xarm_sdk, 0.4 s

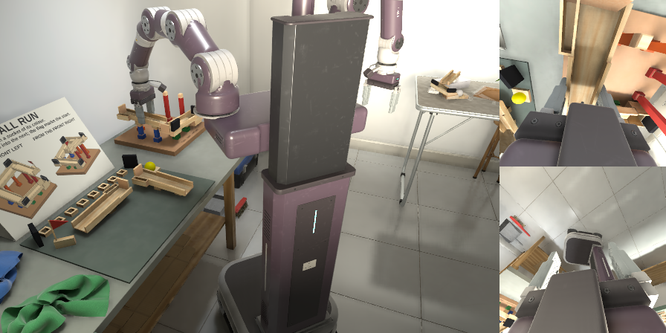R 89 -435 220, 0 0 -100, -93 -36 0, 94. L 547 338 122, 0 1 -100, 71 -71 0, 55. Base. Camera -828 463 690, 79 -33 -52, -39 -92 0
right.set_servo_cartesian([88.8, -435.0, 220.4, 179.8, 0.1, -69.2])
right.set_gripper_position(850)
left.set_servo_cartesian([547.3, 337.8, 122.2, -179.7, -0.3, 45.1])
left.set_gripper_position(499)
base.move(0.0, 0.0, 0.0)

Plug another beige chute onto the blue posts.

right.set_servo_cartesian([88.6, -434.9, 220.4, 179.8, 0.1, -69.2])
left.set_servo_cartesian([547.9, 337.3, 117.2, -179.8, -0.5, 45.0])
left.set_gripper_position(410)
